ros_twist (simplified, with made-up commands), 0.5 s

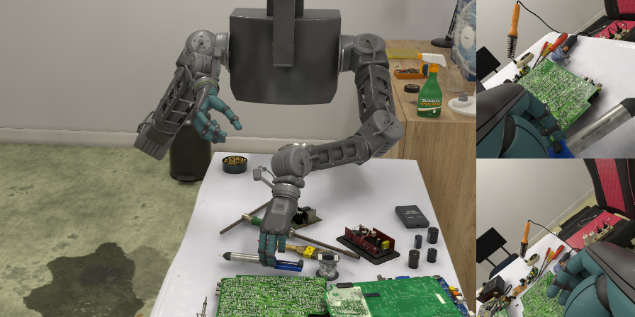R 600 -98 300, 47 76 -45, 77 -60 -20, 35, tips 15 22 125, 23 72 126, 6 72 125, -10 40 66. L 723 9 42, 10 -3 -99, -98 18 -10, 19, tips 16 -31 123, 23 -65 125, 5 -65 124, -10 -42 57. Camera 1985 87 820, -91 -11 -39, -12 99 0

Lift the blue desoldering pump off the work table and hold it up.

right_twist: {linear: {x: 0.031, y: 0.051, z: -0.029}, angular: {x: 0.23, y: 0.37, z: -0.22}}
right_gripper: {position: 0.035}
right_thumb: {thumb_x: 0.000, thumb_y: 0.000, thumb_z: 0.000}
right_index: {index_x: 0.000, index_y: 0.000, index_z: 0.000}
right_middle: {middle_x: 0.000, middle_y: 0.000, middle_z: 0.000}
right_ring: {ring_x: 0.000, ring_y: 0.000, ring_z: 0.000}
left_twist: {linear: {x: -0.023, y: 0.054, z: 0.183}, angular: {x: -0.37, y: 0.09, z: -0.29}}
left_gripper: {position: 0.004}
left_thumb: {thumb_x: 0.000, thumb_y: 0.000, thumb_z: 0.000}
left_index: {index_x: 0.000, index_y: 0.000, index_z: 0.000}
left_middle: {middle_x: 0.000, middle_y: 0.000, middle_z: 0.000}
left_ring: {ring_x: 0.000, ring_y: 0.000, ring_z: 0.000}
